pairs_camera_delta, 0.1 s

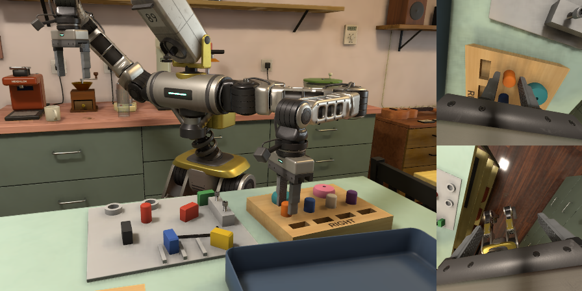R -423 -211 1050, -1 96 27, -83 -16 54, 110. L 156 134 814, -1 96 27, -37 -25 89, 37. Base. Camera 408, 1 -96 -27

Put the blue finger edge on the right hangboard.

R: position x=+0 y=+0 z=+0 | L: position x=-4 y=-18 z=-7 rotation rx=+0.0 ry=+0.0 rz=+0.1
